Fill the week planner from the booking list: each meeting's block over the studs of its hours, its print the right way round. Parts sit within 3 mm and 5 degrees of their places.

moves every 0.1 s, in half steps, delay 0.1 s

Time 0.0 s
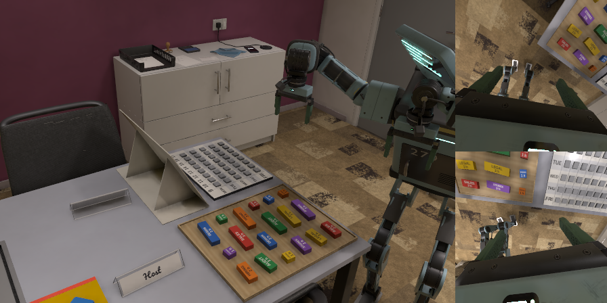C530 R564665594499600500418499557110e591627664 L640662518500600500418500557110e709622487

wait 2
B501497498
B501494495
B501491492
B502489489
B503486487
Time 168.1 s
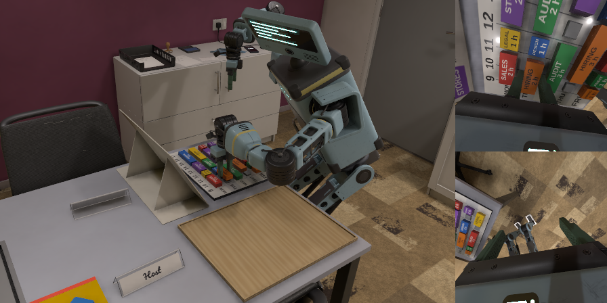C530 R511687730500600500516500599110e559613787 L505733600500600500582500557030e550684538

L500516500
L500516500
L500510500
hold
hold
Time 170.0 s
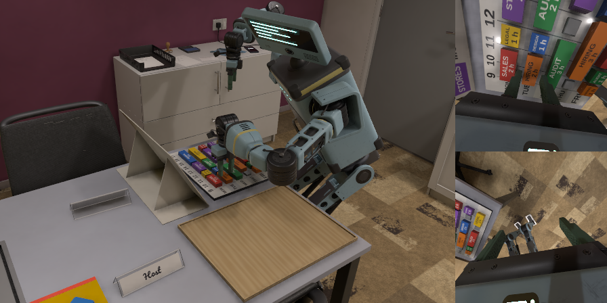C530 R511687730500600500516500599110e559613787 L506728598500600500582500557037e551682536

L550446438502500499540
L554448434502500499540
L557450432500500500540
L557454432500500500527
L556456430
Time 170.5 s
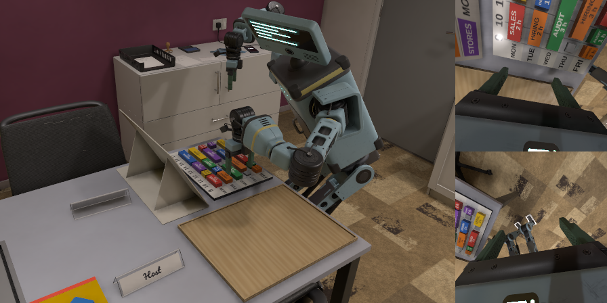C530 R511687730500600500516500599110e559613787 L520714581499600500582500557097e569673523

L556458430
L554462434
L543470449
L528482465
L512492484499500498500
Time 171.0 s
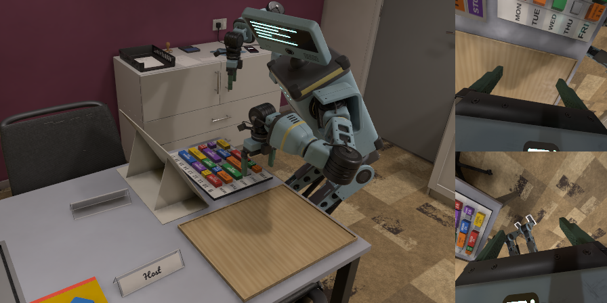C530 R511687730500600500516500599110e559613787 L535702563499600500582500557110e595665515

hold
hold
hold
hold
hold
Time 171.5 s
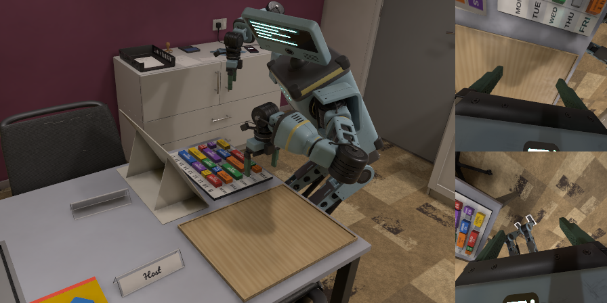C530 R511687730500600500516500599110e559613787 L536702562500600500582500557110e595665515

hold
hold
hold
hold
hold
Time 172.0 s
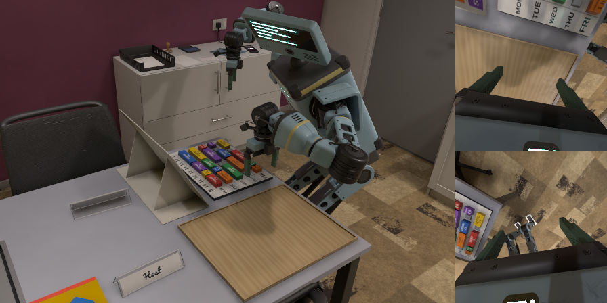C530 R511687730500600500516500599110e559613787 L536702562500600500582500557110e595665515

done
